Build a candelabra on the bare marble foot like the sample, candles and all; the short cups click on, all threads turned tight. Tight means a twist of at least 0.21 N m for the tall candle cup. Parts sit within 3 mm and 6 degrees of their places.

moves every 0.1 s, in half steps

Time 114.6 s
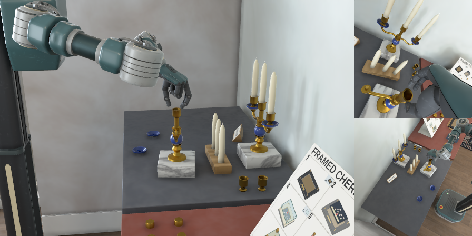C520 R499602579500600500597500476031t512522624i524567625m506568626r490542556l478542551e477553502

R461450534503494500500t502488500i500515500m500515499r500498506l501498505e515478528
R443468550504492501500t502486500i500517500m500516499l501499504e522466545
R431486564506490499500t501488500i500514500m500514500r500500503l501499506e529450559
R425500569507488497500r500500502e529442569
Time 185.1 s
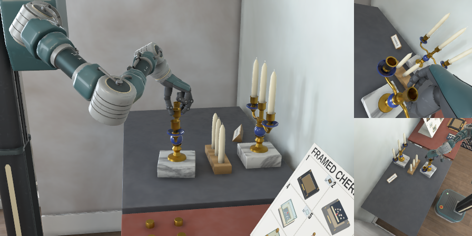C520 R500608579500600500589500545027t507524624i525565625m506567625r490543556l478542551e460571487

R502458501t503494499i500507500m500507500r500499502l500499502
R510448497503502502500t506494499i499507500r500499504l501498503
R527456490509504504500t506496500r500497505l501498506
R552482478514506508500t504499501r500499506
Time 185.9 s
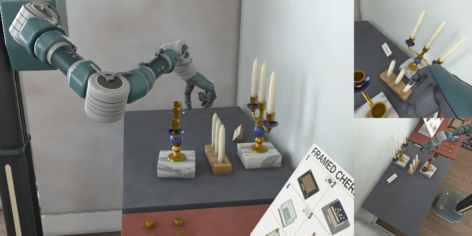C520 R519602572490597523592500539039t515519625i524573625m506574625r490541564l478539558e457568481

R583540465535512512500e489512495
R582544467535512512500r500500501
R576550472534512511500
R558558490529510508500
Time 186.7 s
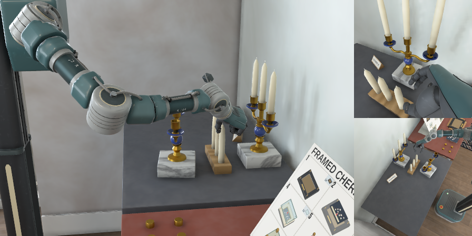C520 R542621568483581556596500528039t515520625i524573625m506574625r490540566l478539559e457578488

hold
R496500502
hold
hold
R496520517
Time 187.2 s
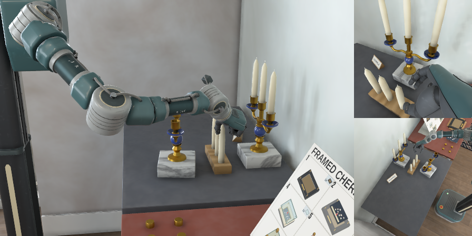C520 R542622568483581556596500528039t515520625i524573625m506574625r490540566l478539559e457578489

R494540530
R494550537
R494542533
R493536527
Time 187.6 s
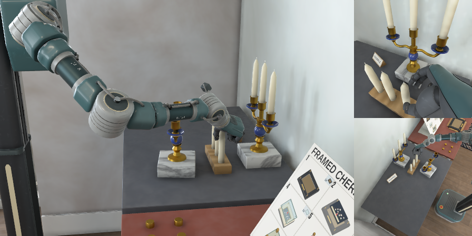C520 R541630573483581556596500528039t515520625i524573625m506574625r490540566l478539559e457582494

R492528521
R494516513
hold
hold
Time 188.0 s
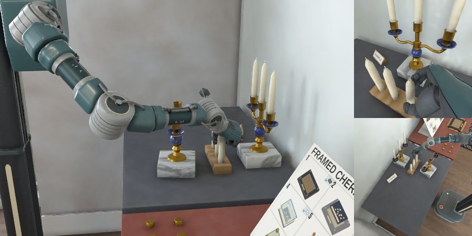C520 R541635577483581556596500528039t515520625i524573625m506574625r490540566l478539559e457584496

hold
R498498503
Rt500504500i500497500m501498501
R498496503t500506500i500495500m501496501
Rt500506500i500495500m500496500
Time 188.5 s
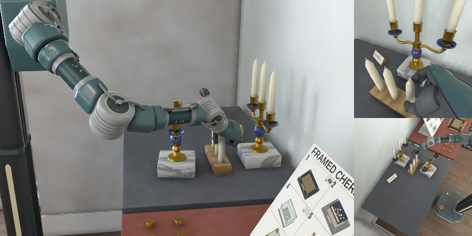C520 R541635577483581556596500528032t515524625i524570625m507571626r490540566l478539559e457584496

Rt500505500i500495500m500494500
Rt500505500i500495500m500494500
Rt500505500i500495500m500495500
Rt500505500i500495500m500494500
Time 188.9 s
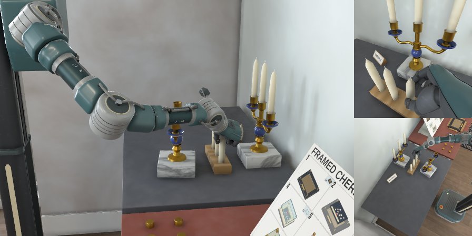C520 R541635577483581556596500528019t515530625i524564625m506565625r490540566l478539559e457584496

Rt500505500i500495500m500495500
Rt500505500i500495500m500495500
Rt500501500i500494500m500499500
Rt500504499i499498500m500498499
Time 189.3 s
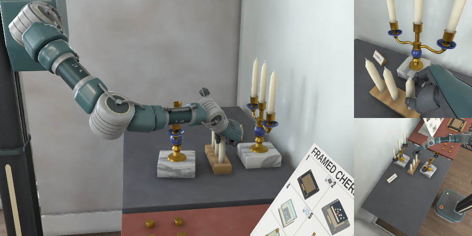C520 R541635577483581556596500528014t515531625i525559626m507561626r490540566l478539559e457584496

Rt501510497i499497499m500495498r500500499l501500499
Rt501516495i498495498m499493497r500500497l501500497
Rt501517495i499494497
Ri499492497m499491497r500500497
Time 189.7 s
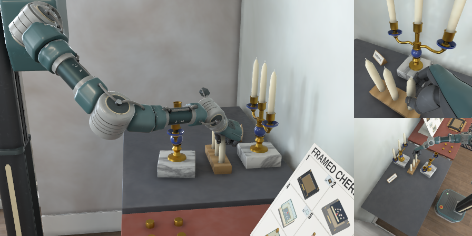C520 R541635577483581556596500528012t515533625i524559625m506561626r490540563l479540557e457584496

R496496502r500500497l500500498
R496482502l500500498
R496464502500502500500i498493498r500500497l500500498
R496436502t502516495r500500497l500501498e507474480
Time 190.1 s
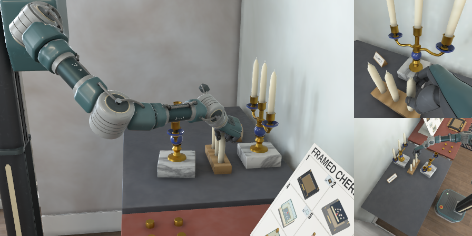C520 R540630577484581556596500527012t515533625i524559626m506561626r490540560l479540554e457583495

R491418506500502500500e508466474
R481406513500506500500r500501498l500501498
R469406520500510500500
R458406525500512500500
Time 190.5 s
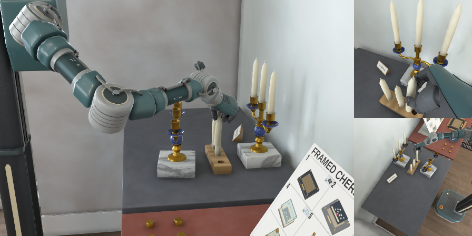C520 R536612579487581557597500523012t515533625i524559626m506561626r490541558l478541552e458577489

R452408527500512500500r499501499l500501499
R447414531500514500500
R442418535500516500500
R436424539500516497500r500501499l500500499
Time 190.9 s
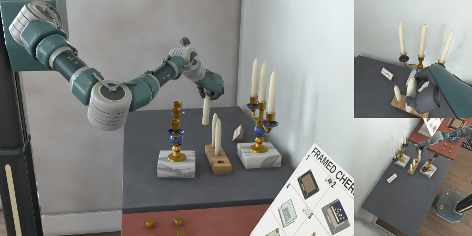C520 R525594585493581558599500513012t515533625i524559626m506561626r490542557l478542552e458574487

R430428541500516497500
R426434543500516500500
R427434544500514500500
R430436544500512500500e530490533
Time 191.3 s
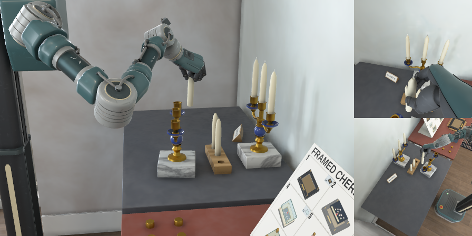C520 R510581594500581558600499502012t515533625i524559626m506561626r490542556l478542551e461574491

R435442545500510500500e534488539
R449468538500506500500
R465494529500504500500
R481512521
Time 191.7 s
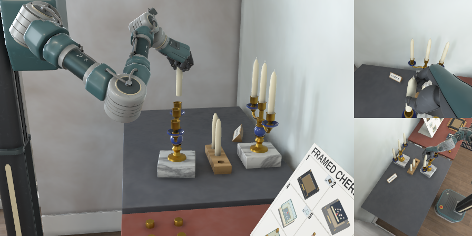C520 R502575600503581558600499497012t515533625i524559626m506561626r490542556l478542551e466574498

R489520516t501515495m500491496r500501500
R496516509
hold
R498500503
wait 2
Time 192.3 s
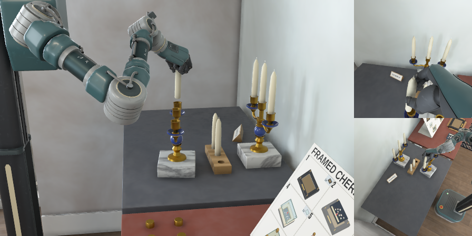C520 R501578602502581558600499497012t515533625i524559626m506561626r490543556l478542551e466576499

hold
R491504499492500497500
R488510496487500494500
R490512498
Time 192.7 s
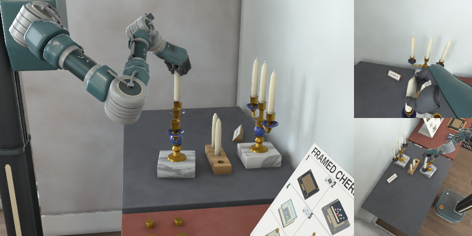C520 R500580601504584554600496497012t515533625i524559626m506561626r490543556l478542551e466575500

R494512501497500498500
R497514500
R497516500
R499512502
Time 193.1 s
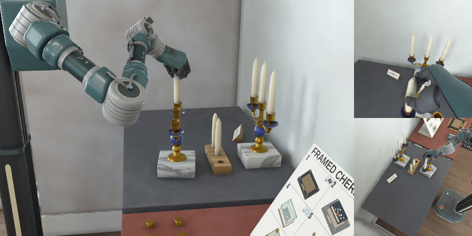C520 R500582601505584553600496497012t515533625i524559626m506561626r490543556l478542551e465576499

R498504503
hold
hold
R496508502498500499500t500515495
R497516505497500498500
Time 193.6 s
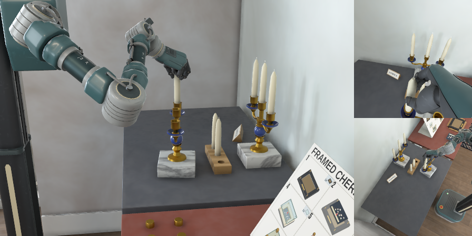C520 R500584601505585553600496497012t515533625i524559626m506561626r490543556l478542551e465577499

R497522505
R498520503
hold
R496504502
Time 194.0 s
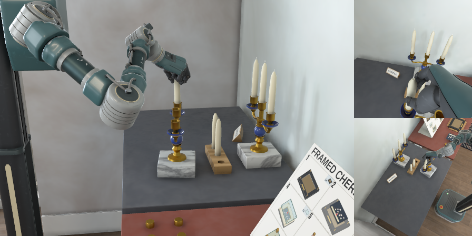C520 R500588601506585552600495497012t514533625i524559626m506561626r490543556l478542551e463579499

hold
hold
Rt500511497i499495498m500493497
Rt500504499i500498499m500498499
Rt500499500i500501500m500501500
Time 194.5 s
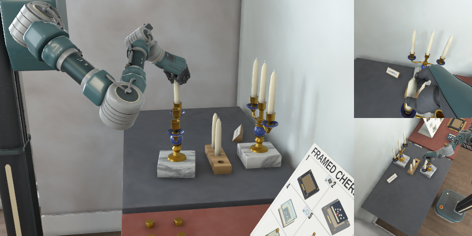C520 R500588601506585552600495497012t514532625i524559625m506561626r490543556l478542551e463579499

R497496500t500499500i500501500m500501500
R497484493t500498500i500502500m500502500
R498468482499498502500t500498500i500503500m500502500e507474480
R497458469492492501500t500495500i500506500m500505500r500499501l500499501
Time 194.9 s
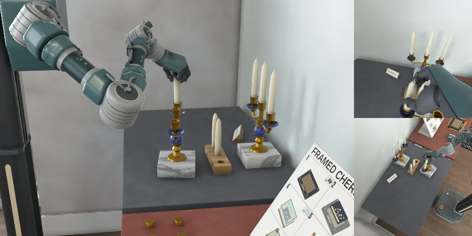C520 R499586600505585552600495497016t514530625i524561625m506563626r490543556l478542551e464577498

R498456462487484501500t501491499i500511500m500510499r500500503
R497468459483476500500t501489500i500512500m500511499r500498506l501498505
R499484460480470501500r500499503l501499504
R499500463478468500500r500497504l501498504
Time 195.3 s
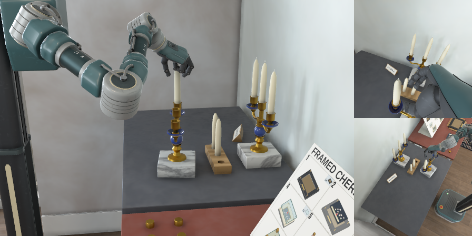C520 R499579591498591542599496514040t515520625i524574626m506574625r490541561l478540555e464568490

R499508467480470498500r500499505l501499503
R498516472478470497500
R499524477479468495500r500500502
R497532483479468495500r500500501l500500502
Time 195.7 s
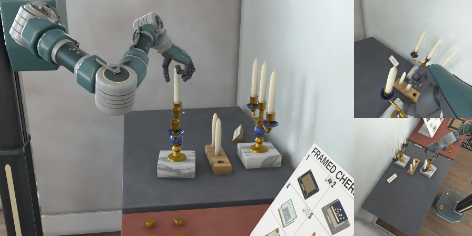C520 R499582584492596527593497536042t515518625i524576626m506575625r490540565l479539558e462564485

R496536485479468492500
R496536488480468491500
R497540490480468491500
R496544492481468489500
